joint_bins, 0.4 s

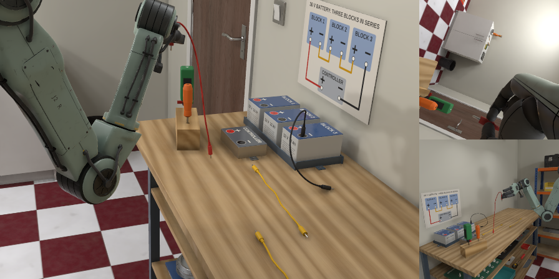R joints -49 16 136 41 -84 -95, 330 502 1233, 56 76 -34, -80 60 3, 0, tips 23 43 129, 25 66 131, 8 55 75, -14 52 67. Torso joints 707. Base. Camera 375 -802 1530, 4 91 -40, 100 -3 4

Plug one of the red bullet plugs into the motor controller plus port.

128 128 128 128 128 128 0 128 128 128 128 128 128 128 128 128 128 128 128 128 128 128 128
